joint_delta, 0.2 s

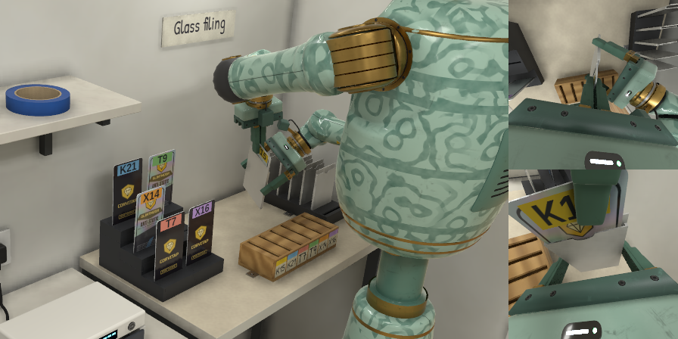R joints 13 8 -15 81 70 -68 117, 485 -77 158, 40 66 -64, 91 -24 33, 93. L joints 69 1 -87 63 98 -88 72, 474 -61 246, 2 -17 -99, -29 -94 15, 2. Torso joints 530. Base. Camera -607 1243 875, 59 -71 -38, -74 -67 10

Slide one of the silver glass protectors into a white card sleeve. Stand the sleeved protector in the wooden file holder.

R500500500500501500500490 L499498500497496505499522 B500500500
